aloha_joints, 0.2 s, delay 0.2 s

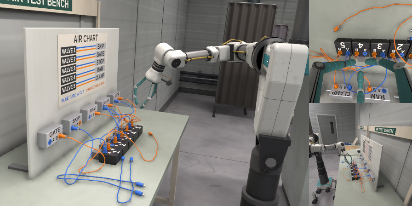R joints 78 79 -88 122 63 -72 -12, 556 -432 208, 36 -9 -93, 48 87 10, 26, tips 0 -20 199, 17 9 199, -16 10 199. Torso joints 485. Base. Camera 183 948 607, 21 -94 -26, -97 -23 7
[1.368, 1.375, -1.534, 2.125, 1.104, -1.259, -0.218, 0.15, 0.000, -0.020, 0.199, 0.017, 0.009, 0.199, -0.016, 0.010, 0.199, 0.485, 0.000, 0.000, 0.000]

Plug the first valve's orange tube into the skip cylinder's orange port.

[1.247, 1.485, -1.576, 2.015, 1.088, -1.093, -0.159, 0.15, 0.000, -0.020, 0.199, 0.017, 0.009, 0.199, -0.016, 0.010, 0.199, 0.485, 0.000, 0.000, 0.000]
